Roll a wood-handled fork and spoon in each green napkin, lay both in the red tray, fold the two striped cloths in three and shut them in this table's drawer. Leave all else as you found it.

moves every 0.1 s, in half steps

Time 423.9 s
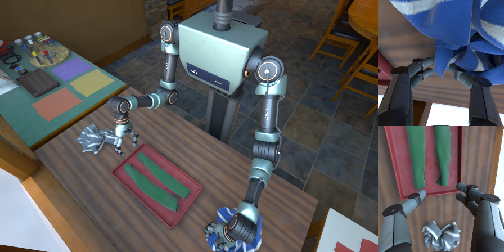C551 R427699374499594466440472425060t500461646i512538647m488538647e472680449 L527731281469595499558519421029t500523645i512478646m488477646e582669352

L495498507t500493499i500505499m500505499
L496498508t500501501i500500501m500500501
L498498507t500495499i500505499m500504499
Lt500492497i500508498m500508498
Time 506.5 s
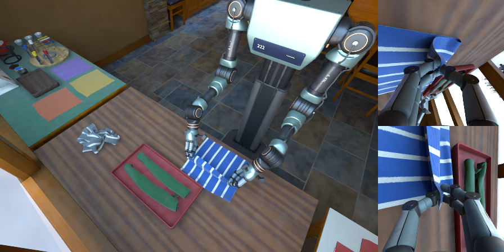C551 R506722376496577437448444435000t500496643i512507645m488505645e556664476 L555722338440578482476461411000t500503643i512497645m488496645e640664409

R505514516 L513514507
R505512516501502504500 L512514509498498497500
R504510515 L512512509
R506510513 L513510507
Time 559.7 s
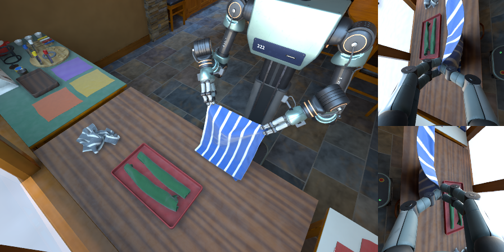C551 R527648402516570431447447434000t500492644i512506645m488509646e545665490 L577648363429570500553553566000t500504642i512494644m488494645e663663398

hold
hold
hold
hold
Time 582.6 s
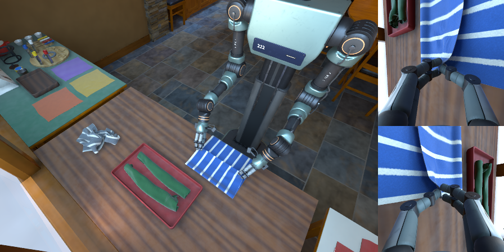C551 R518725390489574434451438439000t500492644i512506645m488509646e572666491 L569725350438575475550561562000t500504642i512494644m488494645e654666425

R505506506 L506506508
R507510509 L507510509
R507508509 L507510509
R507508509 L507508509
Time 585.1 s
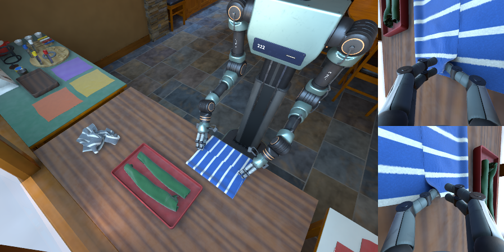C551 R520730394489574434451438439015t500484645i512516646m488515647e574666493 L572729353438575475550561562015t500517645i512485647m488485646e656666428

Rt500498500i500502500 Lt500502500
hold
R502496503
R502496506 L504498502
R505496509 L508496507
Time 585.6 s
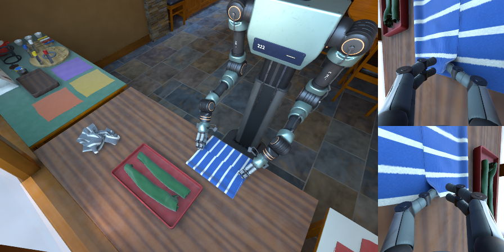C551 R521729394489574434451438439018t500482645i512517646m488517647e574666493 L572729353438575475550561561018t500518645i512484647m488483647e656666428

R506494513 L513492510
R506490518 L517490512
R507488522 L519488511
R509486524 L520488512
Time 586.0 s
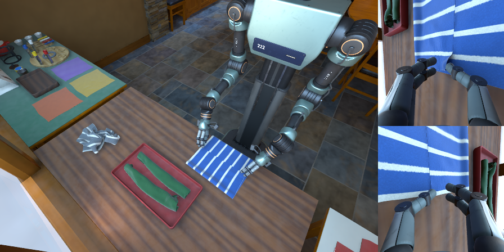C551 R522728398489574434451438439018t500482645i512517646m488517647e576665497 L575727355438575475550561561018t500518645i512484647m488483647e659666430

R507486522 L518486514
R507482522 L521480514
R509476524 L523476513
R508468527 L524468511
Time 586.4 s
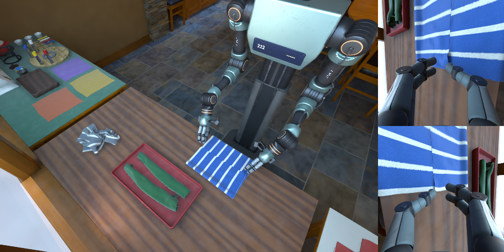C551 R523724402489574434450438439018t500482645i512517646m488517647e578665501 L579723358438575475550561562018t500518645i512484647m488483647e663665433

R507460528 L526460513
R505464522 L520464510
R501480512 L511480507
hold
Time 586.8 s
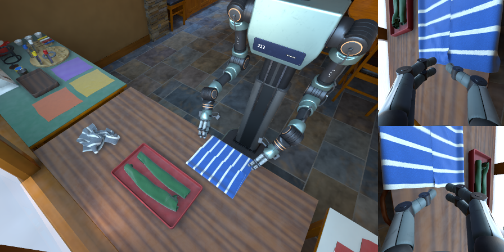C551 R524718406489574434451438439018t500482645i512517646m488517647e580664505 L583718359438575475550561561018t500518645i512484647m488483647e667664436

R500500500
L500500500
hold
hold
L502500499
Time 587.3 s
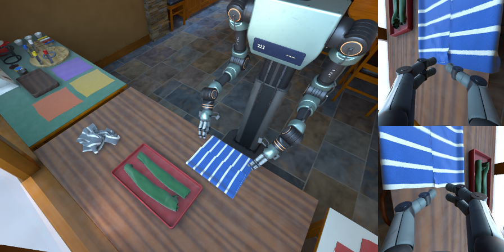C551 R524718406489574434451438439018t500482645i512517646m488517647e580664506 L583718359438575475550561562018t500518645i512484647m488483647e667664436

hold
hold
L501498502
hold
R500498497502500499500 L498498501502500499500
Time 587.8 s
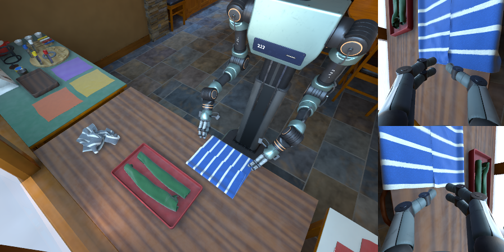C551 R524718406489574434451438439018t500482645i512517646m488517647e580664506 L583718359438575475550561562018t500518645i512484647m488483647e667664435

R495500478512500493500 L481500492511500491500
R491500456523500484500t500499500m500501500 L461502480519498482500t500501500i500499499
R487504444530500479500 L449504471524498476500
R485508446532502480500 L451508473527498473500i500499500
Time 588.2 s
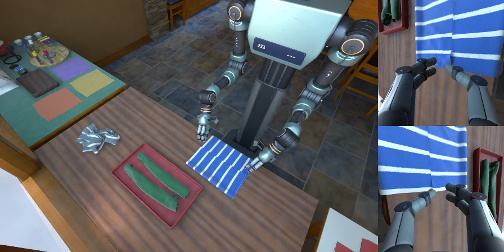C551 R523719399496583444446451432018t500482645i512517646m488517647e575666493 L577719356447583483555549568019t500519645i512483646m488483647e656666428

R487510451532502480500 L456508473527498473500
R488510459531502481500i500501500 L464510477526498475500i500499500m500499500
R486512463531500481500 L469512476526500475500
R483514465530500479500 L472516474526500475500
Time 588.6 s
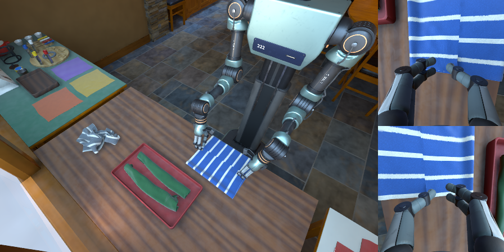C551 R520722391506592462440473425019t500481645i512517646m488518647e563664474 L569722351461592498560527575019t500519645i512482647m488483647e640665413

R477522467526500482500 L474522470525500477500
R475530469522502483500 L474530470522500480500
R479532476520500484500 L480532475520500484500
R485528481519500485500 L485528481519500485500
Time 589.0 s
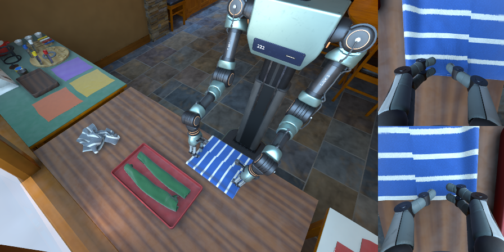C551 R515728383520596481438498422019t500481645i512518646m488518647e548658459 L563728345477596516563502578020t500519645i512482646m488482647e628658395

R493522491513500490500 L494522492513500490500
R499516498 L500514500
R501508504 L504508505
R504502505m500501500 L502504503
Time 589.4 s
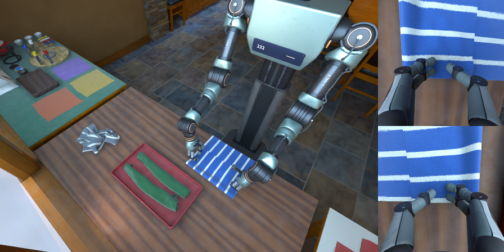C551 R514732382525596486438505422019t500481645i512518646m488517647e543654454 L563732344482596522563494578020t500519645i512482646m488482647e624653389

R501502502 L501502502
R498502497 L499502498
R494502492 L496502495
R491500489 L494500492
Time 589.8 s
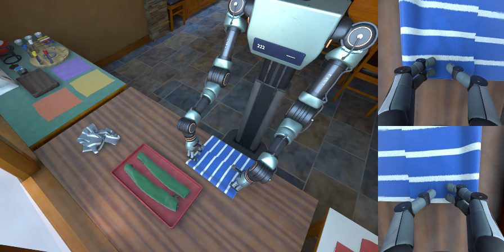C551 R514732381524596486438505422018t500481645i512518646m488515645e542653453 L562732343482596521563495578019t500519645i512482646m488484646e623653388

R490500487m500504501 L494500492
R490500490m500505502 L494500492m500496501
R491500492m500506502 L495498494m500496502
R496498495m500506502 L498498497498500501500m500495502
